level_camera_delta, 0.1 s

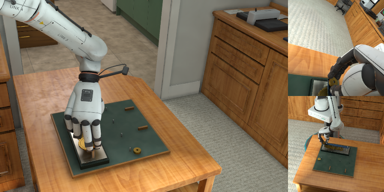R -119 688 805, 0 100 0, -1 0 -100, 15, tips 13 48 177, 37 79 178, 15 88 178, -14 59 88, -31 58 79. Base. Camera 792, 4 53 85, 100 -7 0

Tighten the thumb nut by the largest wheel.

R500500500500500500487t512508498i494501499m493490498r500500500l500500500
